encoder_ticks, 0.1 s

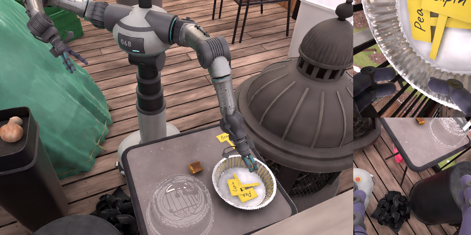R joints 138 53 50 114 -29 -45 10, 315 -87 1004, 8 73 -67, 92 21 34, 83, tips 0 -50 96, 8 49 97, -8 49 97. L joints 115 38 -22 76 -135 -10 127, 348 547 793, 34 58 -74, -70 -37 -61, 26, tips 0 19 84, 8 -18 84, -8 -18 85. Torso joints 255. Camera 909 515 1539, -65 -27 -71, -38 92 1
3615,2656,2622,3348,1715,1536,2166,83,0,-50,96,8,49,97,-8,49,97,3352,2478,1800,2917,514,1932,3498,26,0,19,84,8,-18,84,-8,-18,85,255

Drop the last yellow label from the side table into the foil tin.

3613,2657,2621,3350,1714,1538,2165,83,0,-50,96,8,49,97,-8,49,97,3459,2432,1732,3010,525,1938,3494,26,0,20,84,8,-18,84,-8,-18,84,257
